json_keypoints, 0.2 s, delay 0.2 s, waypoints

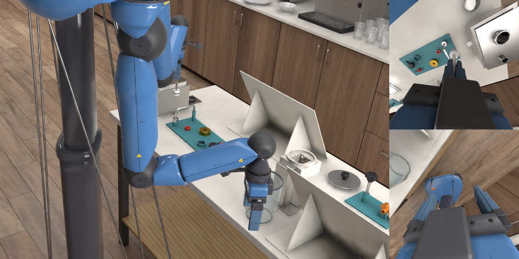R 390 -214 193, 0 0 -100, 0 -100 0, 94. L 172 652 226, 0 0 -100, 6 100 0, 9. Base. Camera 151 -1296 1067, 5 87 -49, 100 -2 6
{"right": {"points": [389.4, -214.2, 312.9, 389.6, -157.0, 193.0, 389.9, -271.0, 192.8]}, "left": {"points": [171.6, 652.8, 345.9, 172.8, 666.7, 225.9, 171.0, 637.9, 226.0]}, "base": [0.0, 0.0, 0.000]}

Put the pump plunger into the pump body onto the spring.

{"right": {"points": [389.0, -214.1, 312.6, 388.9, -157.2, 192.6, 389.1, -271.2, 192.6]}, "left": {"points": [129.9, 729.3, 383.9, 129.5, 739.3, 263.9, 130.7, 719.3, 263.9]}, "base": [0.6, 0.1, -0.001]}
